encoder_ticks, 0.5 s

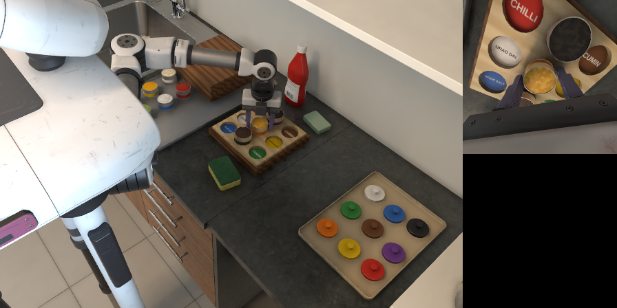R joints -64 96 94 109 86 85 90, 709 79 56, 0 0 -100, 71 -71 0, 59. Torso joints 636. Base. Camera 52 -574 951, 43 51 -75, 77 -63 1
1323,3135,3112,3285,3023,3016,3077,59,636,0,0,2048

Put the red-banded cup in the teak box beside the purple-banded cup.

1322,3147,3096,3285,3007,3027,3078,68,636,0,0,2048
